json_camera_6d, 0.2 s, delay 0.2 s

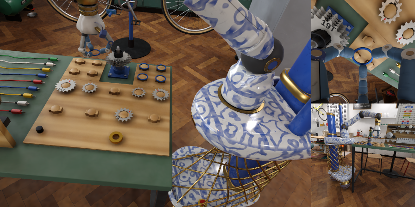R -227 -188 780, -9 71 70, -99 3 -15, 36, tips 0 -27 133, 22 13 132, -22 13 132. Base. Camera 1401, 8 -70 -71
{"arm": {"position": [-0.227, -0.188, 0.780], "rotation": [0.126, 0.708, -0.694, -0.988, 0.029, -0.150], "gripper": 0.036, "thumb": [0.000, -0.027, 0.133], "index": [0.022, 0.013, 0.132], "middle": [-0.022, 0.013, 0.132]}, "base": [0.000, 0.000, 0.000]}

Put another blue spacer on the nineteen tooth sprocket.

{"arm": {"position": [-0.193, -0.208, 0.774], "rotation": [0.823, 0.444, -0.354, -0.563, 0.555, -0.612], "gripper": 0.021, "thumb": [0.000, -0.022, 0.130], "index": [0.016, 0.009, 0.129], "middle": [-0.015, 0.009, 0.129]}, "base": [0.000, 0.000, 0.000]}
